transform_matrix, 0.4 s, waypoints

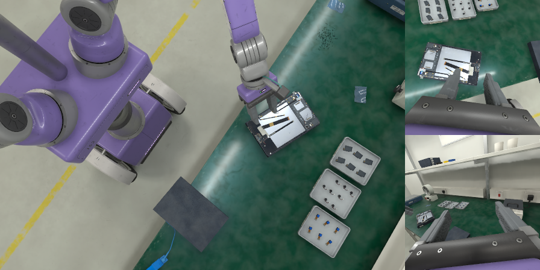R 463 -340 295, 86 50 -9, 50 -86 4, 94. L 510 235 141, 53 -22 -82, -40 -92 -1, 50. Camera 470 -9 932, -9 12 -99, 82 57 0
right matrix: 0.057 0.504 0.862 0.463 0.076 -0.863 0.500 -0.340 0.996 0.037 -0.087 0.295; gripper: 0.094
left matrix: 0.751 -0.398 0.527 0.510 -0.329 -0.917 -0.223 0.235 0.572 -0.006 -0.820 0.141; gripper: 0.050

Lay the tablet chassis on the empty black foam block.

right matrix: 0.058 0.504 0.862 0.464 0.076 -0.863 0.499 -0.340 0.995 0.036 -0.088 0.295
left matrix: 0.752 -0.400 0.525 0.498 -0.329 -0.917 -0.227 0.244 0.572 -0.002 -0.821 0.151
